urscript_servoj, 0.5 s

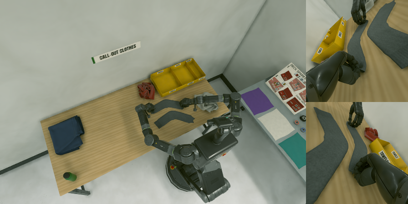R joints 78 47 -94 107 56 -40 28, 488 -103 13, 5 5 -100, 71 70 7, 0, tips 17 49 116, 20 61 123, 4 65 122, -12 69 122, -27 71 109. L joints 62 30 -44 53 90 -79 -71, 593 211 12, 1 -7 -100, -18 98 -7, 2, tips 17 -47 117, 20 -60 122, 4 -67 123, -13 -69 122, -28 -71 109. Torso joints 257. Base. Camera -95 632 1736, 40 -25 -88, -47 -88 4
servoj([1.3549, 0.8228, -1.6350, 1.8748, 0.9795, -0.6981, 0.4857]) # right
rq_move(255) # right
set_thumb([0.017, 0.049, 0.116]) # right
set_index([0.020, 0.061, 0.123]) # right
set_middle([0.004, 0.065, 0.122]) # right
set_ring([-0.012, 0.069, 0.122]) # right
set_little([-0.027, 0.071, 0.109]) # right
servoj([1.0846, 0.5165, -0.7675, 0.9277, 1.5720, -1.3864, -1.2438]) # left
rq_move(249) # left
set_thumb([0.017, -0.047, 0.117]) # left
set_index([0.020, -0.060, 0.122]) # left
set_middle([0.004, -0.067, 0.123]) # left
set_ring([-0.013, -0.069, 0.122]) # left
set_little([-0.028, -0.071, 0.109]) # left
set_torso([0.257])
set_base([0.000, 0.000, 0.0000])

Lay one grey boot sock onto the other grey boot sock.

servoj([1.3433, 0.8168, -1.6272, 1.8707, 0.9528, -0.6844, 0.4986]) # right
rq_move(228) # right
set_thumb([0.015, 0.035, 0.123]) # right
set_index([0.020, 0.061, 0.125]) # right
set_middle([0.004, 0.064, 0.125]) # right
set_ring([-0.012, 0.063, 0.122]) # right
set_little([-0.027, 0.065, 0.109]) # right
servoj([1.0739, 0.5111, -0.7532, 0.9226, 1.5884, -1.3808, -1.2559]) # left
rq_move(233) # left
set_thumb([0.016, -0.038, 0.122]) # left
set_index([0.020, -0.059, 0.123]) # left
set_middle([0.004, -0.063, 0.124]) # left
set_ring([-0.013, -0.059, 0.122]) # left
set_little([-0.028, -0.061, 0.109]) # left
set_base([0.000, 0.000, 0.0002])
